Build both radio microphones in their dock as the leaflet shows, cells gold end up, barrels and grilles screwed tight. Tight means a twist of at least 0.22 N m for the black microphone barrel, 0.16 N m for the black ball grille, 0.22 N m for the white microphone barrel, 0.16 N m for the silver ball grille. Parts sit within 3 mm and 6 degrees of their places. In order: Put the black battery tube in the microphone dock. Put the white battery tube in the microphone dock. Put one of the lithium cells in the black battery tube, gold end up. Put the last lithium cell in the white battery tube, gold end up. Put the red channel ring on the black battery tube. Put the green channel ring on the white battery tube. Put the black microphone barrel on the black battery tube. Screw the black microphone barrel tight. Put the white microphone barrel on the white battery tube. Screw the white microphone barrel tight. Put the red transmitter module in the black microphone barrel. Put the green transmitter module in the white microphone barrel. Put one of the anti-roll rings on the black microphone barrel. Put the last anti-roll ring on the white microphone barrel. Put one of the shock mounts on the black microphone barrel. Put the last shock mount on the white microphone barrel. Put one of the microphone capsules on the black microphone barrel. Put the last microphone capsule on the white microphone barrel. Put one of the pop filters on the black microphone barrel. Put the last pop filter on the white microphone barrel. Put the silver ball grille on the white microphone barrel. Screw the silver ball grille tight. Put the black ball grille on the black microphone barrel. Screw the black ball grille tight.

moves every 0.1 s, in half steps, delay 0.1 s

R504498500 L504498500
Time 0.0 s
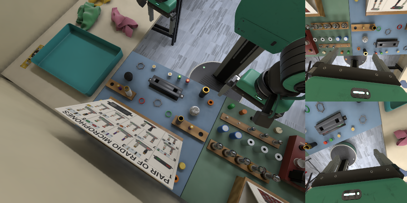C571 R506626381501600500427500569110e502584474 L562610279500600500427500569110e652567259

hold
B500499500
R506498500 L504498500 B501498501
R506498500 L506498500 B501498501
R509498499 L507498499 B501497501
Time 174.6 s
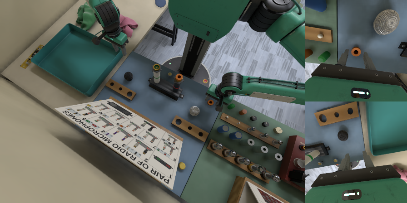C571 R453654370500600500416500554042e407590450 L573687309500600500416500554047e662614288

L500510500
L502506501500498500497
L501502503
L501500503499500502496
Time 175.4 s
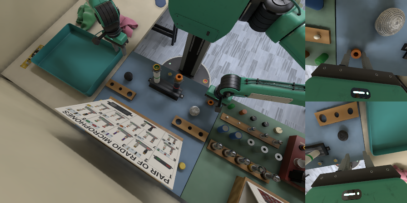C571 R453654370500600500416500554042e407590450 L573689309500600500416500554034e662615288

hold
L501498503500500500497
hold
L501498503500500500497
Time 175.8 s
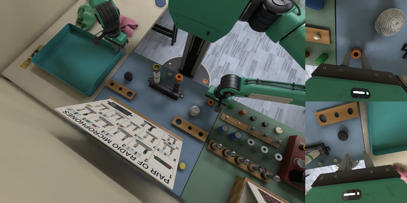C571 R453654370500600500416500554042e407590450 L573689309500600500416500554030e662615288

L500500500500500500497
L500500500500500500497
L502500501500500500497
L502500501500500500497
L502500501500500500497
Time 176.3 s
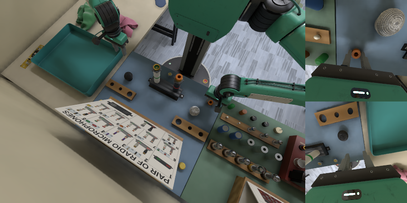C571 R453654370500600500416500554042e407590450 L573689309500600501416500554028e662615288

L501500503498500499497
L501500503498500499497
hold
L502500501500500500497
hold
L502496501500500500497
L502484501
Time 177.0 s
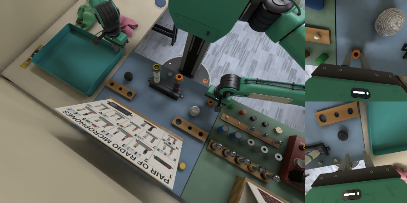C571 R453654370500600500416500554042e407590450 L573689309500600500416500554027e662615288

L499466502
L499442502499500502497
L501422503
L501406503e506458500
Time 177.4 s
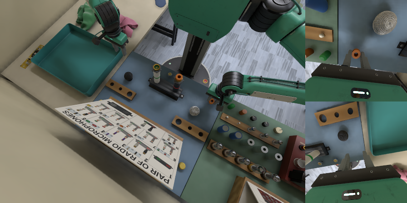C571 R453654370500600500416500554042e407590450 L573680309499600500416500554026e664611289

L499398502501500498497
L495394502
L489394506
L472400514
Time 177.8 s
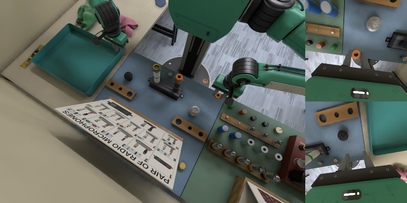C571 R453654370500600500416500554042e407590450 L573658309500600500416500554026e663602288

L454410522
L432430528e411452458
L416450534
L408470539
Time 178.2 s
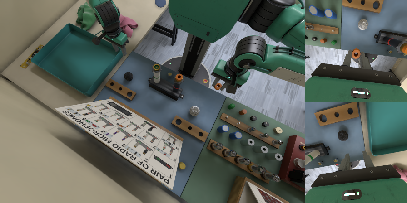C571 R453654370500600500416500554042e407590450 L561641314500600500416500554026e644592280

L404486542
L404494542
L404496542
L403496539e380482497
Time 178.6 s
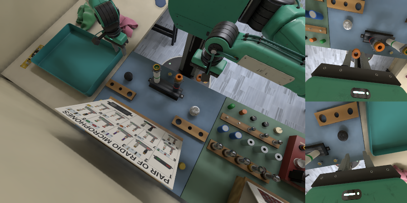C571 R453654370500600500416500554042e407590450 L538638323501600500416501554026e616588275

L403498539e386484504
L405498540e389490510
L405500540e391494517
L405500540e395496523
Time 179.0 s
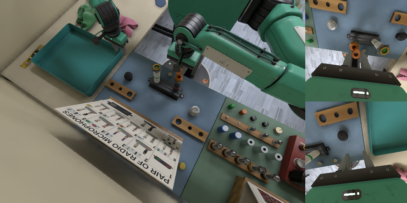C571 R453654370500600500416500554042e407590450 L519638331501600500416501554026e591585277

L408502539e402500526
L426506532e423504524
L448510521e447504519
L472510510e472506510
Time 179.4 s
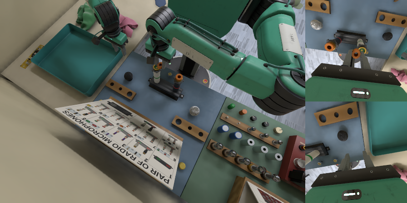C571 R453654370500600500416500554042e407590450 L501639338501600500416501554026e574585283

L488508503
L497504503
L499502502
L502500501499500502500
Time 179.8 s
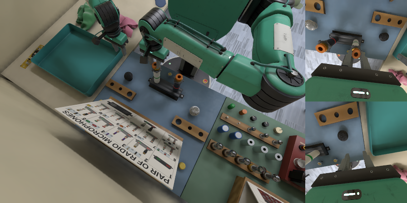C571 R453654370500600500416500554042e407590450 L497641339501600500416500554026e571585283

hold
hold
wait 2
L504500500
hold
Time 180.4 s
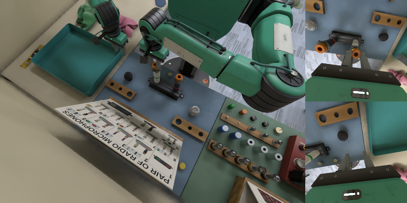C571 R453654370500600500416500554042e407590450 L497641339500600500416500554026e572585283

L504498500
hold
hold
hold
L508504508
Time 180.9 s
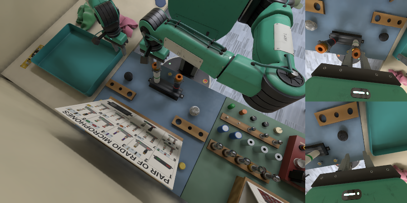C571 R453654370500600500416500554042e407590450 L498641339500600500416500554026e572585283

L512508512
L512510512
L508508508
L505508504
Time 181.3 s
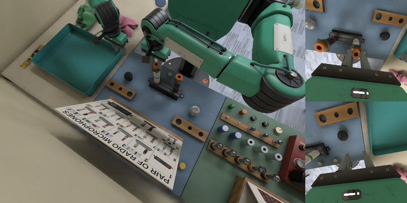C571 R453654370500600500416500554042e407590450 L499643341500600500416500554026e572586283

L504506502
L504506502
L504508502
L502508501
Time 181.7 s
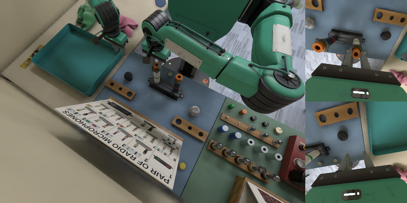C571 R453654370500600500416500554042e407590450 L499645341500600500416500554026e572587283

L502508501
hold
hold
hold
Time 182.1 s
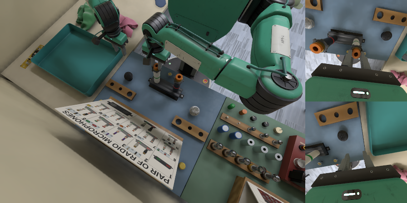C571 R453654370500600500416500554042e407590450 L499646342500600500416500554026e571588283

L503500499500500500521
hold
hold
hold
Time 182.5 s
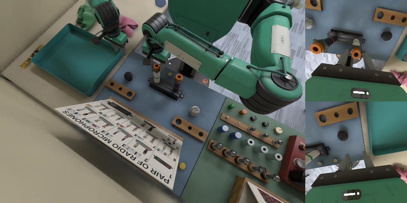C571 R453654370500600500416500554042e407590450 L499646341500600500416500554047e572588283

hold
L504498502
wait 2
L502492501
L502480501
L510472507500502500500
L526472515500506500500
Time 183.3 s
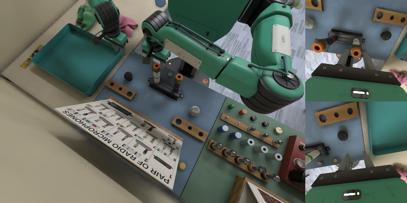C571 R453654370500600500416500554042e407590450 L500643342500600500416500554047e572587283

L548480529500512500500
L569494542500516500500
L572520546500518500497
L562550539500518500500
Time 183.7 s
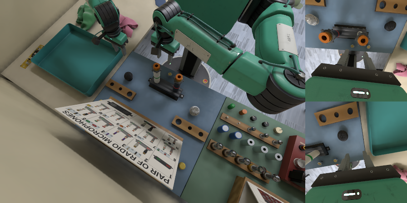C571 R453654370500600500416500554042e407590450 L512642350500600500422500563044e575586282

L545574528500518500500
L527590518500520500500e494552493
L515596511500520500500e494554493
L508598506501520498500e493558495
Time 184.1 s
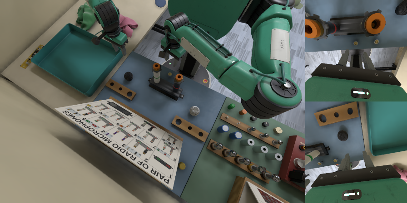C571 R453654370500600500416500554042e407590450 L518661354500600499432500574044e574596280

L506588502500518500497
L504572500500514500500
L504554502500510500500
L502538501499508502500
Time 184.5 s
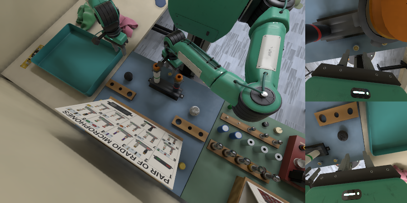C571 R453654370500600500416500554042e407590450 L519677354500600500441500581041e573606280

L502522501
L503510499500502500500
L503504499
hold
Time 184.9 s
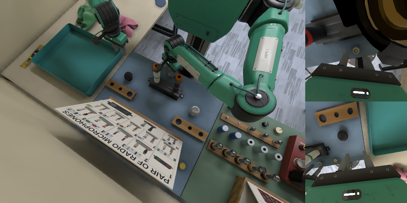C571 R453654370500600500416500554042e407590450 L519681354500600500443500582041e573609281

hold
hold
L502516501
L504534502
L504532502
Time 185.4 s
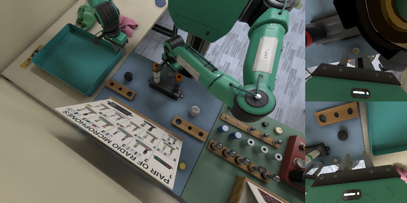C571 R453654370500600500416500554042e407590450 L519684354500600500443500582041e573611281

L502520501
L502510501
L504506502
hold
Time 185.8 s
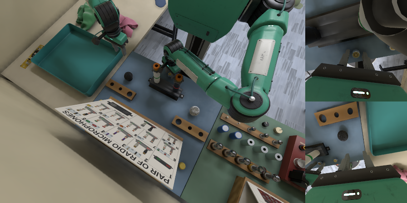C571 R453654370500600500416500554042e407590450 L519688354500600500443500582041e573613281

L502500501
L502498501500500500460
L502498501
hold
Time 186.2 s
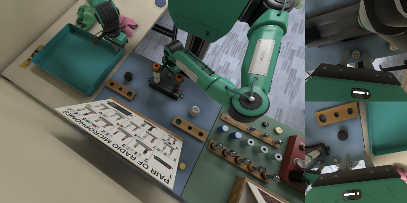C571 R453654370500600500416500554042e407590450 L519688354500600500443500582024e573614281

hold
hold
hold
L502484501
L502466501499498502500
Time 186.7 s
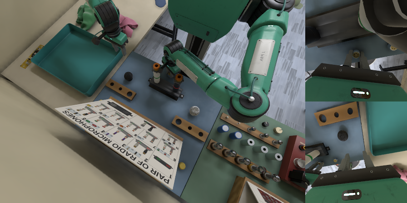C571 R453654370500600500416500554042e407590450 L519687354500600500443500582022e573613281

L502444501499492502500e504462495
L504426500500488500500e507452494
L504410495501486498500e513446495
L505404489502484501500e522444494
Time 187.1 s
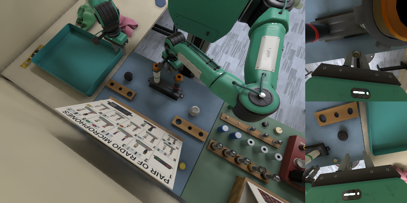C571 R453654370500600500416500554042e407590450 L519672354500600500437500577022e574603280

L507404479500484500500e532442492
L506406470500484500500
L509410458500484500500
L510414450500484500500
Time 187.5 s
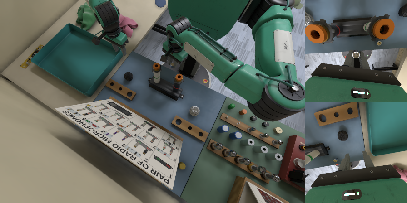C571 R453654370500600500416500554042e407590450 L520652347500600500428500569022e583591278

L512422440500484500500
L514430432500484500500
L513442427500484500500
L512454429500486500500
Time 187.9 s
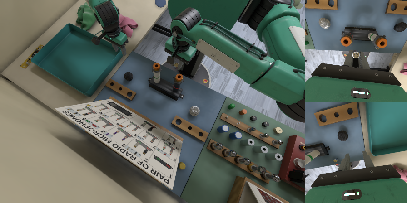C571 R453654370500600500416500554042e407590450 L522637333499600500420499560022e597585276

L511480444499490497500
L507504464498492499500
L505516483
L504514495500496500500
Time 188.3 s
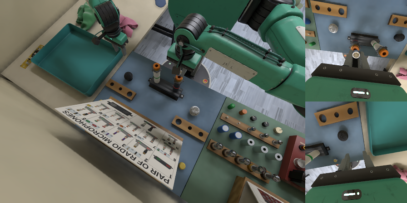C571 R453654370500600500416500554042e407590450 L523636324500600500417500555022e603586276

L503510499
L502506501
L502502501
hold
